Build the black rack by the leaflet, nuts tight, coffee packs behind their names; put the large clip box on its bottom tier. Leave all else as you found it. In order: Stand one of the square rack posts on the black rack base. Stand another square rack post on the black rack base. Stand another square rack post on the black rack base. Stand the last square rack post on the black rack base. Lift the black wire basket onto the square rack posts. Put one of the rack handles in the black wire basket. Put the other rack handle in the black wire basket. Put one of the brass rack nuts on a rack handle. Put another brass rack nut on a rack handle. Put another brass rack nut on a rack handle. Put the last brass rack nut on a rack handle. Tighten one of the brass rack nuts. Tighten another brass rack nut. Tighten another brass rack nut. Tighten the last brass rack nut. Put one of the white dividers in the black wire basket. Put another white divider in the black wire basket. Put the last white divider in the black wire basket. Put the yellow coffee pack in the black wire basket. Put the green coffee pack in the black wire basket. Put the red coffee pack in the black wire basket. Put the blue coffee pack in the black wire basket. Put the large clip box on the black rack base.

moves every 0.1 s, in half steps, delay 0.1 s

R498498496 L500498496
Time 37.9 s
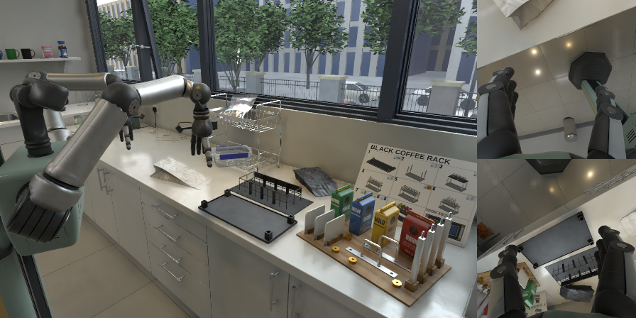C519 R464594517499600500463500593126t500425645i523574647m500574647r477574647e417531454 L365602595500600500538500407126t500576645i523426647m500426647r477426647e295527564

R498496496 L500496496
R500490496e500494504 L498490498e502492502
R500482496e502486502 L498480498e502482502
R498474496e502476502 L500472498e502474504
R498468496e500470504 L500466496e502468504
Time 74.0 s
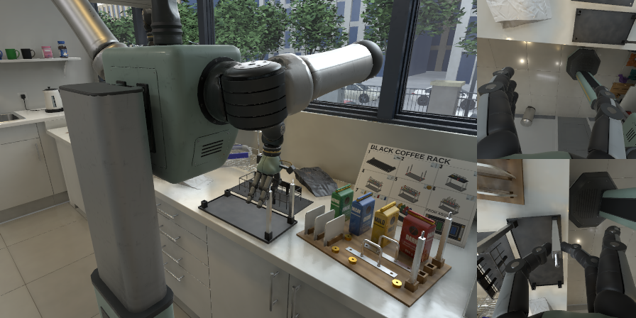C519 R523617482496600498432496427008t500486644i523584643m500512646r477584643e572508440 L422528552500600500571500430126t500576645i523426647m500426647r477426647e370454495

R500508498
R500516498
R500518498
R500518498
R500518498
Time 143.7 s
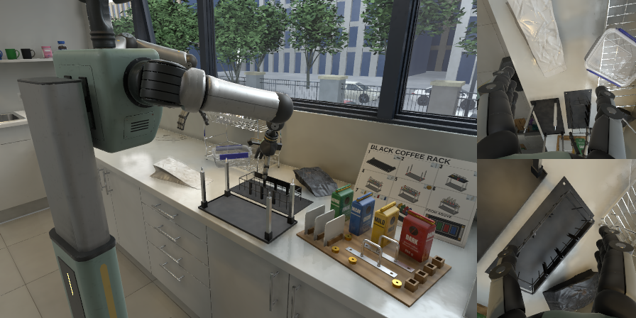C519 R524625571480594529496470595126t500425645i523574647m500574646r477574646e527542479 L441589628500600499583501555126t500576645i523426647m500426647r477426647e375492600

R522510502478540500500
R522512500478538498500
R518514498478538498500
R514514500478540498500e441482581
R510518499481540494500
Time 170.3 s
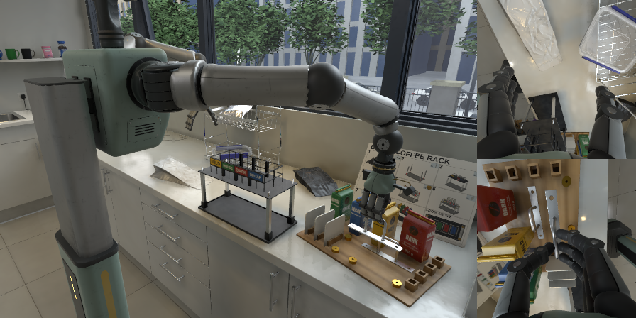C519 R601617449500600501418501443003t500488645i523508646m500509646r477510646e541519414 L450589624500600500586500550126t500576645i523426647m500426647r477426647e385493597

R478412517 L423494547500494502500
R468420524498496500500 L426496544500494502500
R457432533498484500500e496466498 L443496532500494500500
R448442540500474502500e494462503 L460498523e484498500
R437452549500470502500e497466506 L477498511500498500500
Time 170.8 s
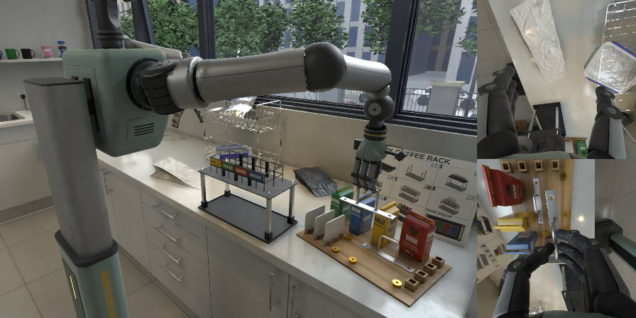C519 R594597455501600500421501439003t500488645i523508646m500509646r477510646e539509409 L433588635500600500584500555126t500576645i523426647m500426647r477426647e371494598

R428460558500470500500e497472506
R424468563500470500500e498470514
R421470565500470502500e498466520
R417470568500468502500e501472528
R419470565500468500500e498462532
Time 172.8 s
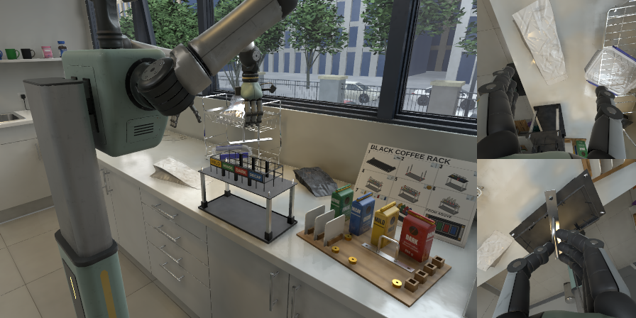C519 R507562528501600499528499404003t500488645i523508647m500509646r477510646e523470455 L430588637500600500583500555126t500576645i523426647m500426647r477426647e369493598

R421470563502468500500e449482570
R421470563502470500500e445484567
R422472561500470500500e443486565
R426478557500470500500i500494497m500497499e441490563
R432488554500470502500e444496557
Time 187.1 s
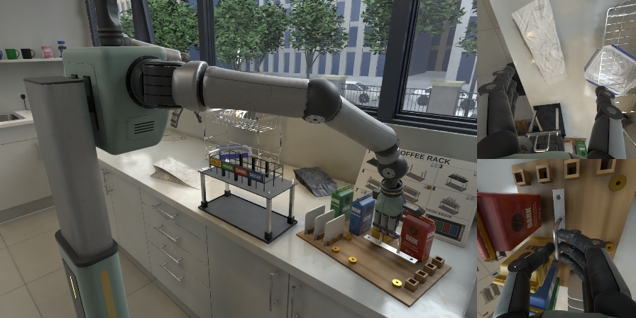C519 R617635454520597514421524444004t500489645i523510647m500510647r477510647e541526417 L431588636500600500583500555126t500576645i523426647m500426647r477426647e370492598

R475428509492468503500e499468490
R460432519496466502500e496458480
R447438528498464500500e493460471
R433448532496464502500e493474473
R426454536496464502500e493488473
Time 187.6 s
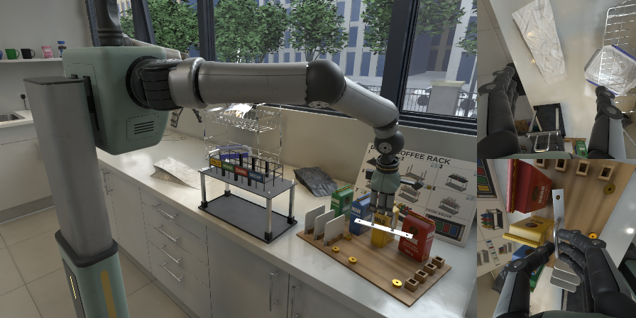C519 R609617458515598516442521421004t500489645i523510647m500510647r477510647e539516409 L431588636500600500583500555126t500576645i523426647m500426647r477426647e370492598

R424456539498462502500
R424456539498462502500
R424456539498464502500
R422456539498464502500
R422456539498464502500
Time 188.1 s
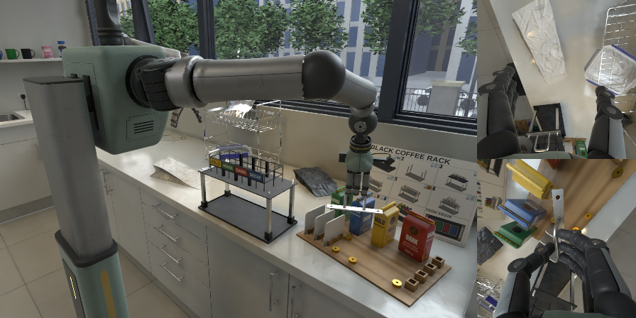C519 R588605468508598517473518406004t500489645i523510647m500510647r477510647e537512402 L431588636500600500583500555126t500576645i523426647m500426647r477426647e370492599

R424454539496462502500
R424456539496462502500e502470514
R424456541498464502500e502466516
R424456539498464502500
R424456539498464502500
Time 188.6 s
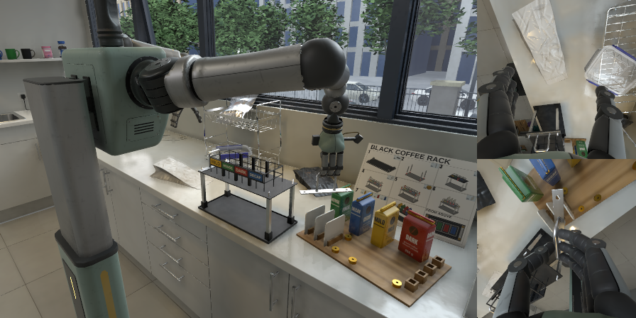C519 R567593479501599516507516402004t500489645i523510647m500510647r477510647e536506402 L431588636500600500583500555126t500576645i523426647m500426647r477426647e370493598

R422456539498464502500
R424456537498464502500
R424456539496462502500e505462542
R426460538496462502500e501452546
R435476533498464502500e501464542
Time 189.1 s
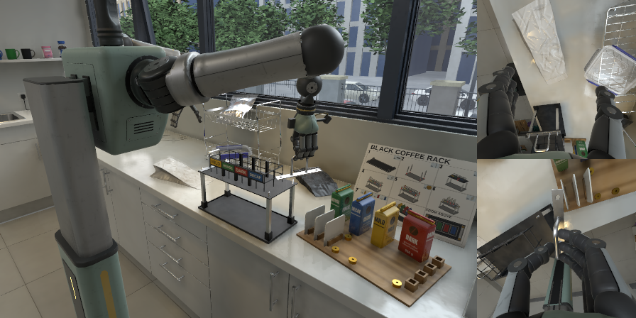C519 R547582490495599513540514410004t500489645i523510647m500510647r477510647e537499409 L431588636500600500583500555126t500576645i523426647m500426647r477426647e370492598

R448502524500464504500e504486536
R469538513500464504500
R488564501502468504500
R498564498502478502500
R500546496502488500500
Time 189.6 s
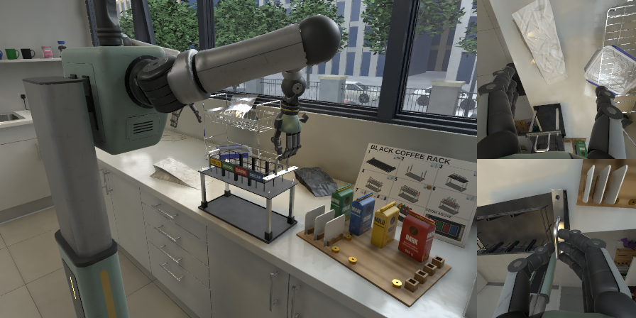C519 R535585496490599510566514426004t500489645i523510647m500510647r477510647e538497417 L431588637500600500583500555126t500576645i523426647m500426647r477426647e370492598

R498524496t500508497i500494498m500494498
R498506496
R498498498
hold
hold
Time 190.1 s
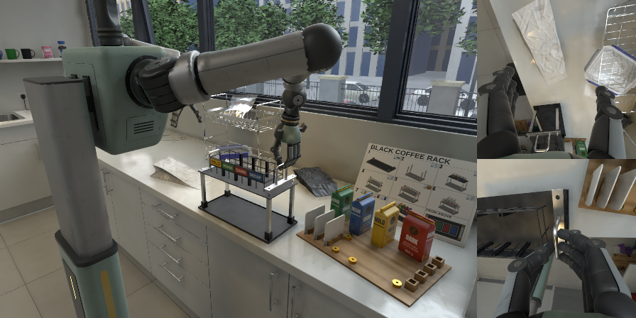C519 R535593495488599510572515432004t500489645i523510647m500510647r477510647e539500417 L431588636500600500583500555126t500576645i523426647m500426647r477426647e370492598

R500504500
R500508500
R500504498500502500500
hold
R498502496
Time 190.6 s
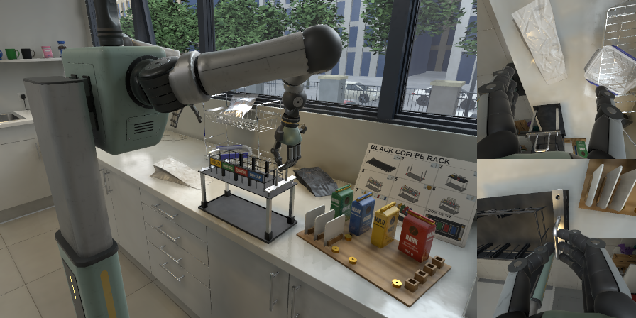C519 R536595496488599510571515431004t500489645i523510647m500510647r477510647e539500418 L431588637500600500583500555126t500576645i523426647m500426647r477426647e370492598

R498506498
R498510498
R500508498
R500504498
hold
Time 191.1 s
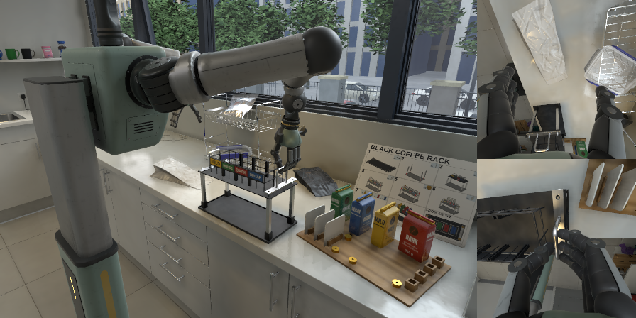C519 R536597496488599510571515431004t500489645i523510647m500510647r477510647e540501418 L431588637500600500583500555126t500576645i523426647m500426647r477426647e370492598

hold
R498504496502500500500
R498510496
R498514496
R498512498t500506497i500496498m500496498r500496498
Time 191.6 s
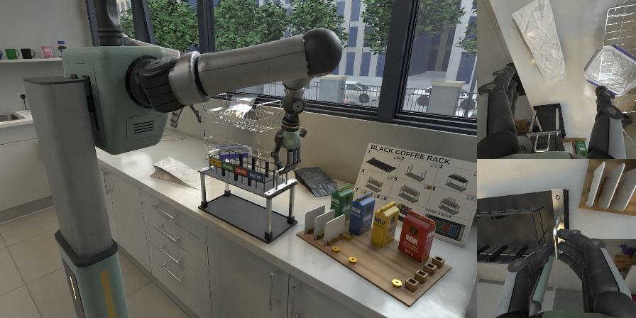C519 R535598495488599511571516431004t500489645i523510647m500510647r477510647e540502418 L431588637500600500583500555126t500576645i523426647m500426647r477426647e370492598

R498508498t500502499i500499499m500499499r500499499
R498502498500500498500t500499500i500501500m500501500r500501500
hold
Rt500499500i500501500m500501500r500501500
Ri500502500m500502500r500502500
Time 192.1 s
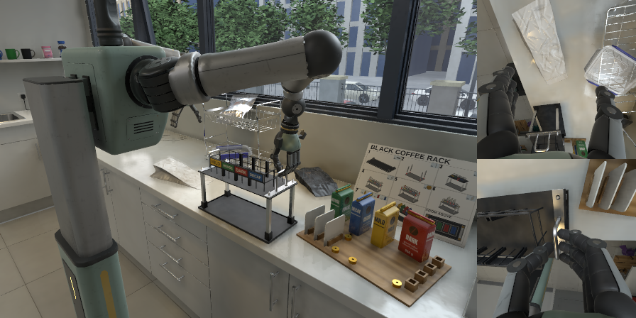C519 R535600495489599511571515431006t500487645i523511646m500511647r477511647e540503418 L431588637500600500583500555126t500576645i523426647m500426647r477426647e370492598

Rt500497500i500503500m500503500r500503500
Rt500493500i500507500m500507500r500506500
Ri500506500r500506500
Rt500496500r500504500
Rm500502500
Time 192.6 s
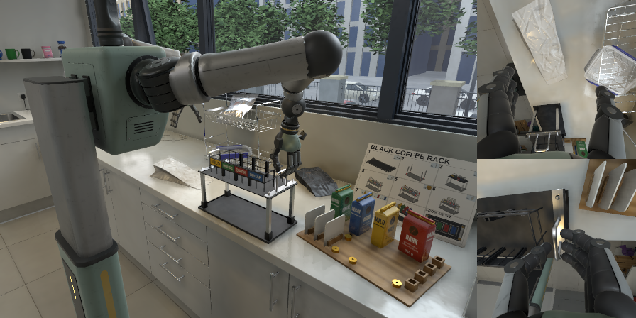C519 R535600495489599510571515431016t500482645i523516646m500516647r477516647e540503418 L431588637500600500583500555126t500576645i523426647m500426647r477426647e370492598

hold
R498494498
R498480498
R500464498
R498450498
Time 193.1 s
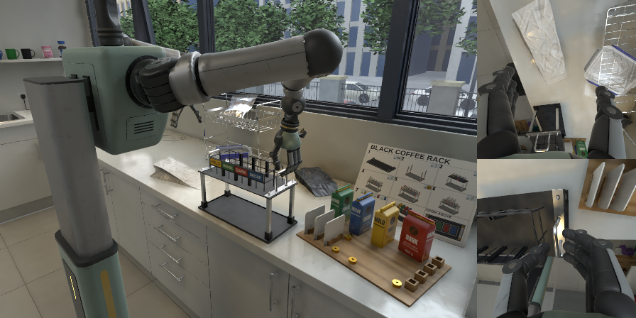C519 R535597495489599510571515431020t500481645i523518647m500518647r477518647e540502418 L431588637500600500583500555126t500576645i523426647m500426647r477426647e370492598

R498444498
R498450498
R500462500
R500478498
hold
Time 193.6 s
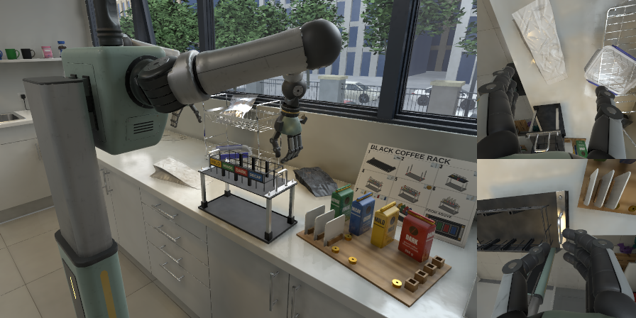C519 R535585495489599511571515431020t500481645i523518647m500518647r477518647e538498416 L431588637500600500583500555126t500576645i523426647m500426647r477426647e370492598

hold
hold
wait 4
Rt500497501i500504502m500503501r500505501
Rt500483504i500519504m500516504r500517504
Rt500466505i500548502m500536504r500548502
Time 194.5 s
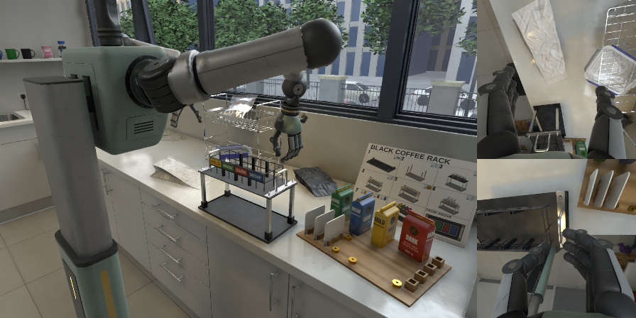C519 R536585495489599510571515431022t500480646i523520647m500519647r477520647e538498416 L431588637500600500583500555126t500576645i523426647m500426647r477426647e370492598

Rt500451500i500567490m500548500r500567490
Rt500455496i500559484m500542496r500560484
Rt500470494
Ri500517490r500518489
Ri500511492r500510493
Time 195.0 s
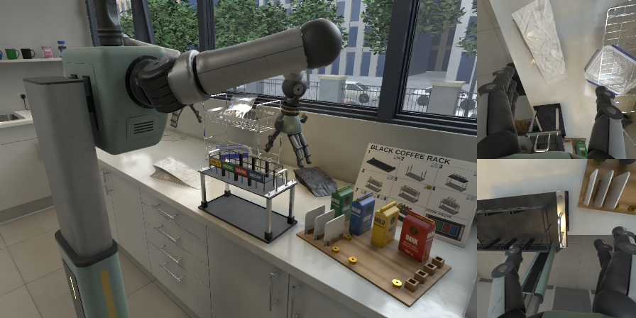C519 R535585495489599510571515431125t500429647i523592637m500572647r477592637e538498416 L431588637500600500583500555126t500576645i523426647m500426647r477426647e370492598

Ri500508494r500508494
R500490498500504500500t500502499i500507495m500497500r500507495
R502474496500512500500t500506500m500493500
R507472491498520500500t500509500m500490500
R516486482496526500500t500510500m500489500
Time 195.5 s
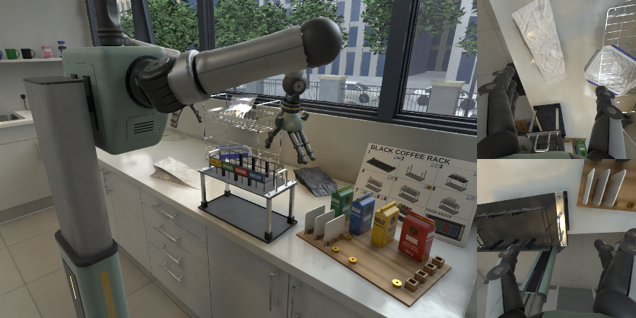C519 R536582495490599511567515427121t500430645i523602630m500569647r477603629e538497415 L431588637500600500583500555126t500576645i523426647m500426647r477426647e370492598

R529508473496528500500t500510500m500489500
R538528466496528500500t500508500m500489500
R542540461496528500500t500506500m500489500
R544542463496528500500t500506500m500489500
R544542463496528498500t500506499m500489499
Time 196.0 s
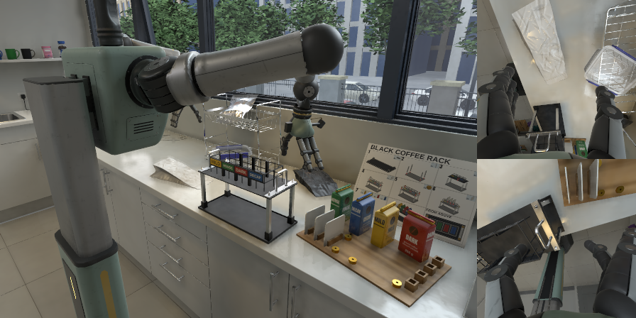C519 R546588487492599509545512411093t500442646i523601631m500552647r477603629e538501410 L431588637500600500583500555126t500576645i523426647m500426647r477426647e370492598

R542542463496528498500t500507499m500489499e501516490
R542542461496530498500t500508500m500489500e499510492
R544542461496530498500t500509500m500489500e499512492
R542540463498528498500t500509500m500488500e502522496
R542540463498528498500t500509500m500488500e502518496
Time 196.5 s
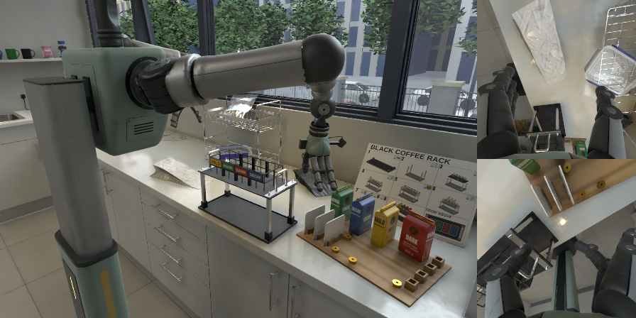C519 R557599478494600508521509403070t500450645i523601631m500538646r477603629e537505406 L431588636500600500583500555126t500576645i523426647m500426647r477426647e370493598

R544542461496530498500t500509500m500490500e502514500
R542540463496528498500t500509500m500495500
R538542466496528498500t500510500m500496500
R535544468496530498500t500511500
R531548474498530498500t500512499
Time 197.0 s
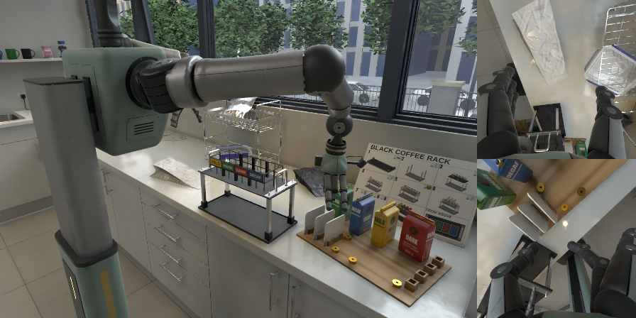C519 R570612467496600505491505400044t500463645i523601631m500525646r477603629e538510405 L431588636500600500583500555126t500576645i523426647m500426647r477426647e370493598

R528554477498528498500t500502499i500501499m500495499e507530511
R520556482498528498500t500505499i500499501m500491498r500497502e506534517
R512560485498530498500t500502500i500502498m500501500r500499500
R507562491498530498500t500501500i500502498m500502500r500500499
R504564496498528498500t500504500i500501499m500499500r500501500
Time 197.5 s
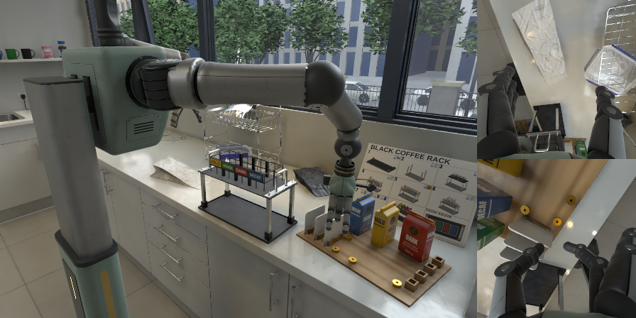C519 R577628462498600503464502407031t500471645i523601631m500520646r477600631e539518408 L431588636500600500583500555126t500576645i523426647m500426647r477426647e370493598

R500568498498528498500t500501500i500502498m500503501r500502499
R498568498498528496500m500501500
R498562498498526496500t500502500i500504497m500503501
R498550500498520498500
R498530500500512498500i500502498
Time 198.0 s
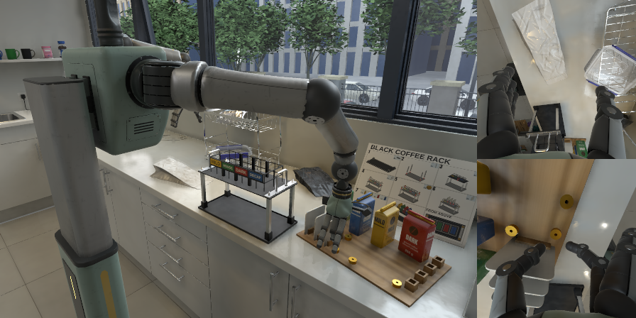C519 R577646462500600501441500419032t500473645i523601630m500523646r477603629e540527415 L431588636500600500583500555126t500576645i523426647m500426647r477426647e370493598

R496512500
hold
R498496498
hold
hold
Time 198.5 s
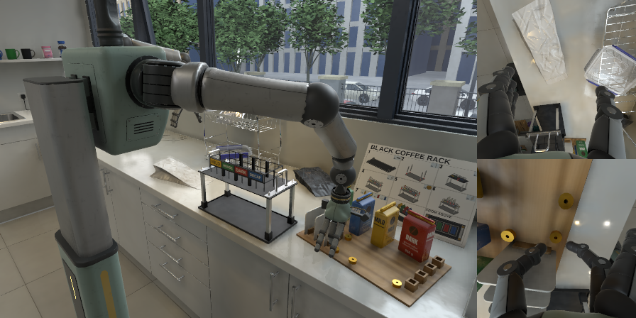C519 R577649462500600501438501421031t500475644i523602629m500524647r477603629e540529416 L431588636500600500583500555126t500576645i523426647m500426647r477426647e370493598

R500520498
R500540498500500502500
R498542498
R498532500
R498516498
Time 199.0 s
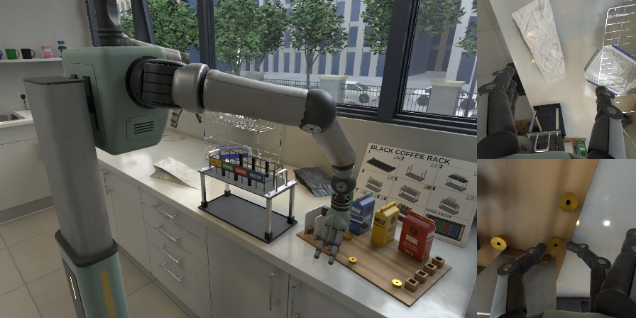C519 R577656462499600501438500421031t500475644i523602629m500524647r477603629e540533420 L431588636500600500583500555126t500576645i523426647m500426647r477426647e370493598

hold
hold
Rt500503500m500497500
Rt500504500m500495500
hold
Rt500504500m500495500
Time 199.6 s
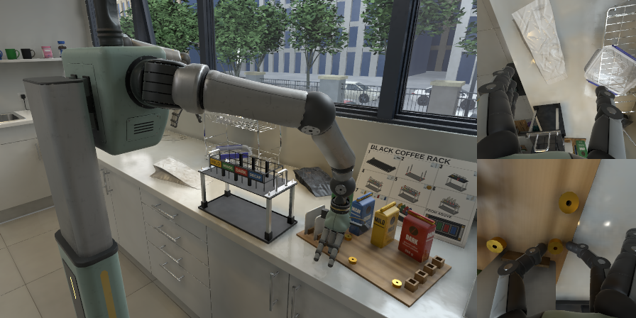C519 R577658462499600501438500421028t500476644i523602629m500522647r477603629e540535421 L431588636500600500583500555126t500576645i523426647m500426647r477426647e370493598

Rt500504500m500495500
hold
Rt500502499m500495498
Rt500506498i500495504m500488495r500497503
Rt500511496i500494505m500481492r500493506
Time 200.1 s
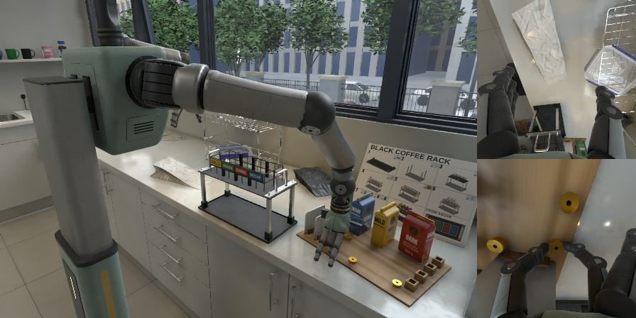C519 R577658462499600501438500421021t500479645i523602629m500518647r477603629e540535421 L431588636500600500583500555126t500576645i523426647m500426647r477426647e370493598

Rt500512496i500494505r500492506
R498492498t500513495i500494505r500493506
R498478498i500494505r500494505
R498470498i500493505m500483493r500493504
R498470498t500512496i500493504
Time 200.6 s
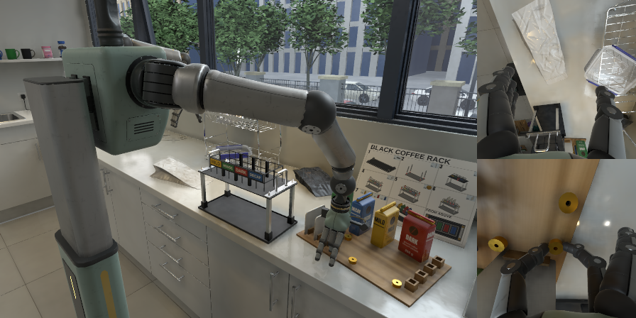C519 R578656462499600501438500421018t500480644i523595636m500516646r477595636e540534420 L431588637500600500583500555126t500576645i523426647m500426647r477426647e370493598

R498478498
R498488500i500494504
Ri500493504
hold
Ri500497502
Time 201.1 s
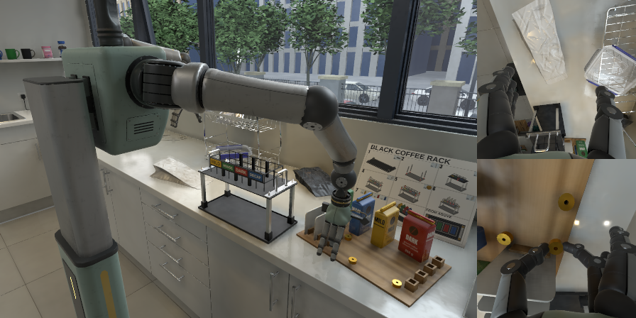C519 R577652462499600501438500421018t500480644i523587641m500516646r477584643e540531418 L431588636500600500583500555126t500576645i523426647m500426647r477426647e370493598

R498484498i500497501
R498462498
R498434500i500499500
R498410500i500498501e500454478
R498396498
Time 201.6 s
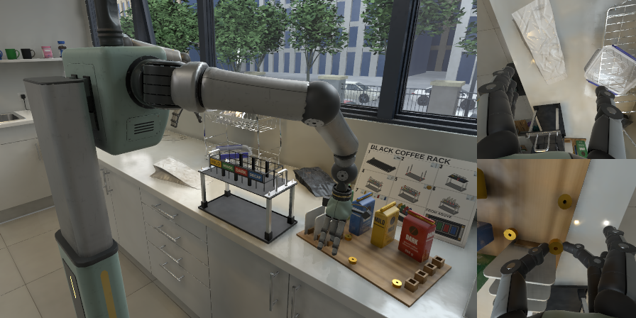C519 R578647462499600501438500421018t500480644i523580644m500516646r477584643e540527414 L431588636500600500583500555126t500576645i523426647m500426647r477426647e370493598

R498390498
R498392498
R498392500
R494394503
R489404505e496464496
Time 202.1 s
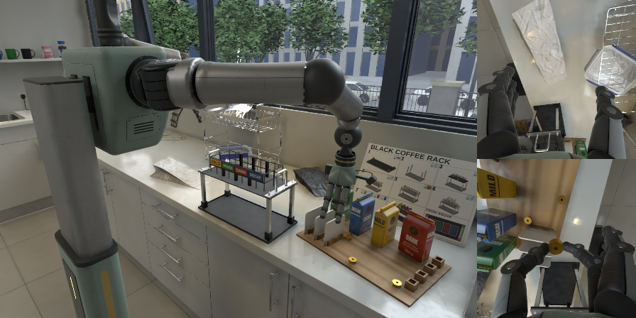C519 R578615462500600501438501421018t500480644i523578645m500516646r477584643e538516405 L431588636500600500583500555126t500576645i523426647m500426647r477426647e370493598

R479412512e499458506
R468424522498498500500e499460508
R455440529498490500500e500458514
R443456534498484500500e500468516
R433466546500480502500e502474522
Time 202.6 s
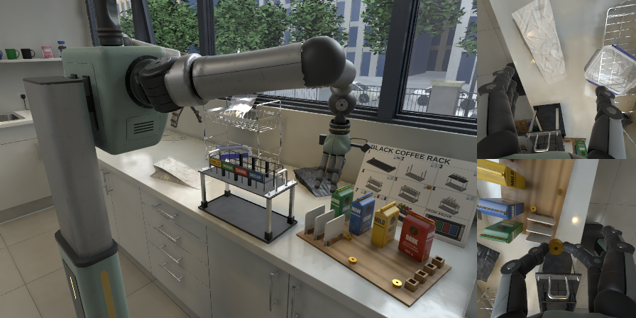C519 R572595466500600501440501420018t500480644i523578645m500516646r477584643e537505403 L431588636500600500583500555126t500576645i523426647m500426647r477426647e370492598

R421482553500478502500e504470532
R416490556500478500500e505468542
R410494558500476502500
R408496561500476502500 L498498498
R408498561500478502500
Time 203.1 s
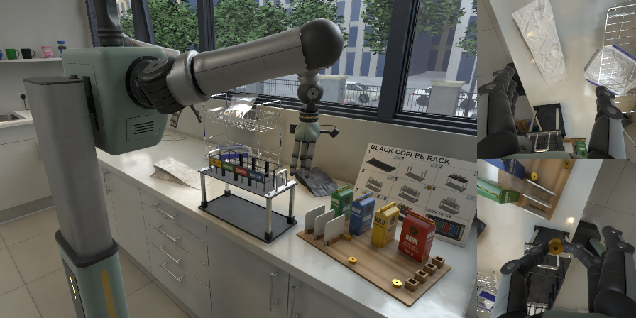C519 R550589481500600500459500409018t500480644i523578645m500516646r477584643e537498411 L431588636500600500583500555126t500576645i523426647m500426647r477426647e370493598

R408496563500478502500
R408496561500478502500e503478578
R410496560500478500500
R410496560500476500500
R410496558500476502500
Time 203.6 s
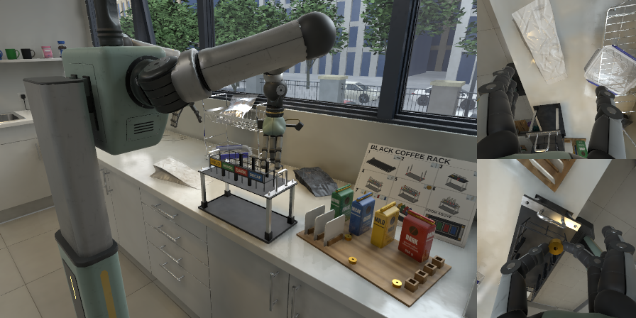C519 R525588498500600499479499402018t500480644i523578645m500516646r477584643e539493430 L431588637500600500583500555126t500576645i523426647m500426647r477426647e370492598

R410496560502478502500
R408496561502478502500e480486593
R410496558500478502500e472484596
R412494558500478502500
R412496558500478502500
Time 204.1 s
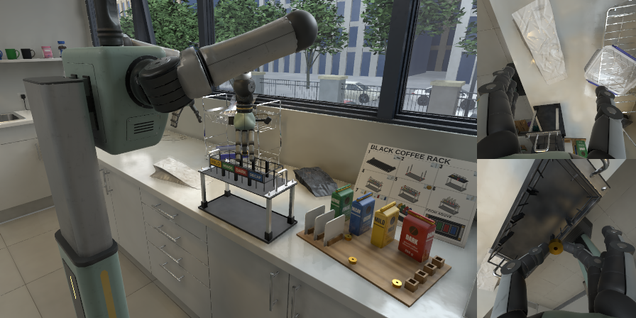C519 R500588515499600499501499400018t500480644i523578645m500516646r477584643e534489455 L431588637500600500583500555126t500576645i523426647m500426647r477426647e370492598

R412498558500478500500
R412496558500478500500
R412494558502478502500e443494583
R410496558502478502500
R416502556500478502500
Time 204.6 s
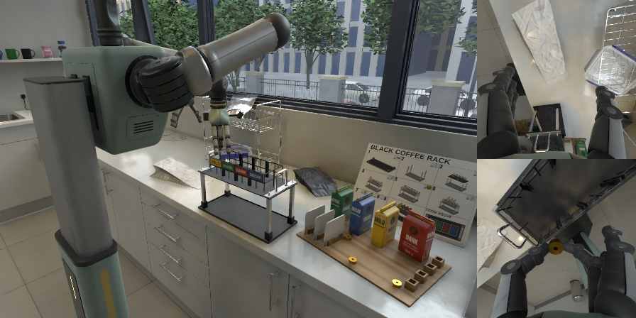C519 R476587532499600498522498402018t500480644i523578645m500516646r477584643e521488480 L431588637500600500583500555126t500576645i523426647m500426647r477426647e370492598

R423512549500478500500
R443534534502484500500
R472564517
R492574503
R500562496
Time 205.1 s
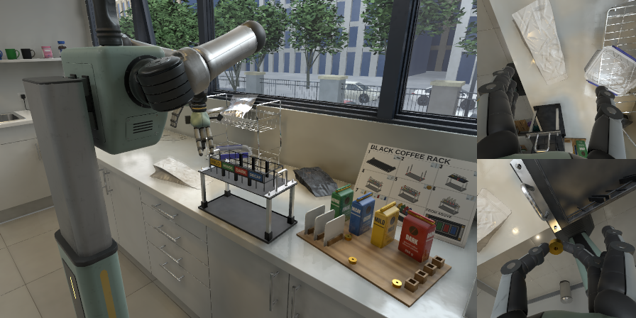C519 R458595544499600498537498407018t500481644i523578645m500516646r477584643e507493497 L430588637500600500583500555126t500576645i523426647m500426647r477426647e370492598

R500538496
R500516496
hold
hold
hold
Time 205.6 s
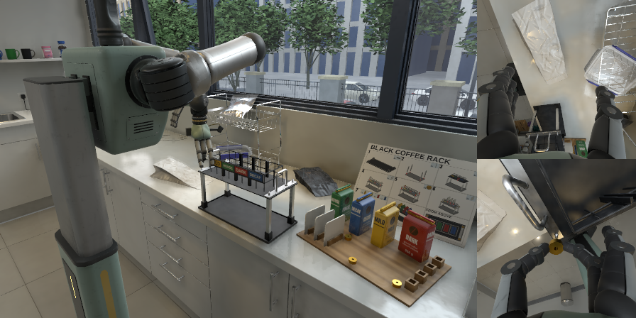C519 R458605544499600498537499407018t500481644i523578645m500516646r477584643e507499499 L431588637500600500583500555126t500576645i523426647m500426647r477426647e370492598

hold
hold
R504498498
hold
hold
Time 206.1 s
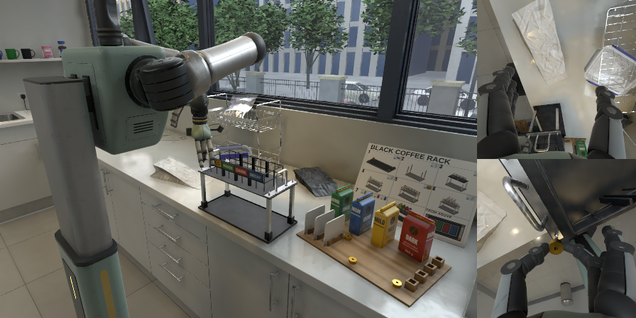C519 R459605544499600498537499407018t500481644i523578645m500516646r477584643e507499499 L431588637500600500583500555126t500576645i523426647m500426647r477426647e370492598

hold
R499508494
R497518494
R497522494
R500518496
R500510496
